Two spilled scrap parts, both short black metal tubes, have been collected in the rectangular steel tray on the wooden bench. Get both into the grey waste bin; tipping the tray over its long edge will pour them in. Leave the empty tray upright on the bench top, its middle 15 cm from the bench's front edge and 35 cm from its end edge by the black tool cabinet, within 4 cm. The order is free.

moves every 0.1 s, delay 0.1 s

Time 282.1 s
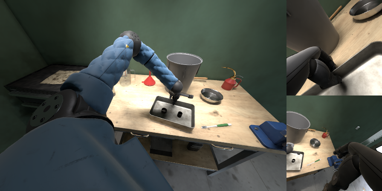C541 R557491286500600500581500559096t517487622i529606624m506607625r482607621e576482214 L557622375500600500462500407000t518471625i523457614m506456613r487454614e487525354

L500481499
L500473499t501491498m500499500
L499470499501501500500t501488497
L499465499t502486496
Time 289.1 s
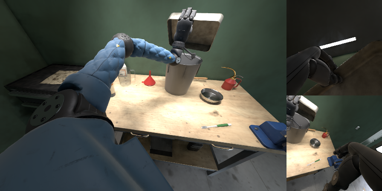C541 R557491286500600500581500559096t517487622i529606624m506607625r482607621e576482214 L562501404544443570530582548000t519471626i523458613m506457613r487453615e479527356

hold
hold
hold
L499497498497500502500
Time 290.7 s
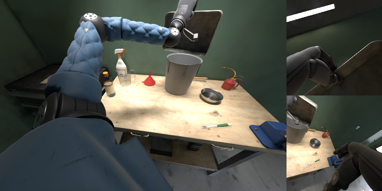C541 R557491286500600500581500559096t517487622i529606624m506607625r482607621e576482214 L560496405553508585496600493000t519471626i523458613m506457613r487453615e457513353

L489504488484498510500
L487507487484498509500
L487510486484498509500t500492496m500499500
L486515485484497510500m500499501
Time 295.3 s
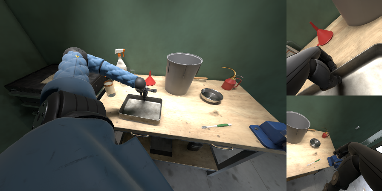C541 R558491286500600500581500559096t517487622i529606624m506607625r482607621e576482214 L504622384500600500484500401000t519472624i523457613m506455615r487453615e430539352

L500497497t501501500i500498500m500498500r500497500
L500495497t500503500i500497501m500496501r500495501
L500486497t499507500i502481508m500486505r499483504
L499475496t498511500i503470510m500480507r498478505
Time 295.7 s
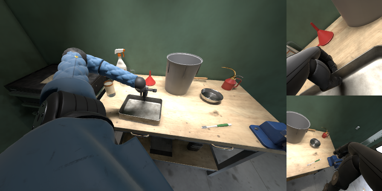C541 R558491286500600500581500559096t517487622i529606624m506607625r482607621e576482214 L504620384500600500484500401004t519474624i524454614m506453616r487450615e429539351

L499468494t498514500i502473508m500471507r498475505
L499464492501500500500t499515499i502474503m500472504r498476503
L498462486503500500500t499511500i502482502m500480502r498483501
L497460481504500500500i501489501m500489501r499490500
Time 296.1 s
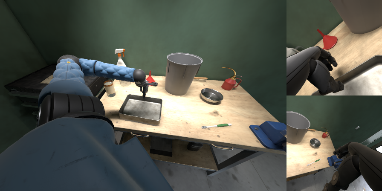C541 R558491286500600500581500559096t517487622i529606624m506607625r482607621e576482214 L504607382500600501484501401050t517489624i526422624m506422624r485421621e422546348

L496461479504500500500i500497500
L496463478504500499500t500501500m500498500
L497466479504500499500
L497471482504500500500
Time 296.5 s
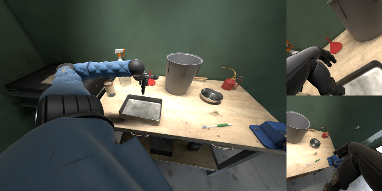C541 R558491286500600500581500559096t517487622i529606624m506607625r482607621e576482214 L502590374502600507484507402067t517495624i527411625m506411625r484411621e419553345

L498483489
hold
hold
hold
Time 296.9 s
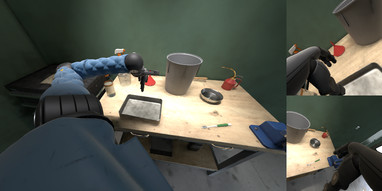C541 R558491286500600500581500559096t517487622i529606624m506607625r482607621e576482214 L502582370502599511484511402067t517495624i527411625m506411625r484411621e419552346

hold
hold
hold
hold
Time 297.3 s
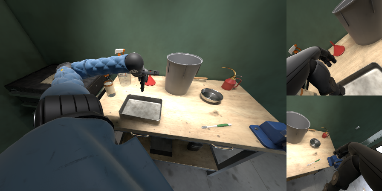C541 R558491286500600500581500559096t517487622i529606624m506607625r482607621e576482214 L502582370502599510484510402067t517495624i527411625m506411625r484411621e419552345

hold
hold
hold
hold
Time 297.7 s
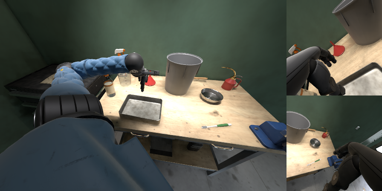C541 R558491286500600500581500559096t517487622i529606624m506607625r482607621e576482214 L502582370502599510484510402067t517495624i527411625m506411625r484411621e419552345

done
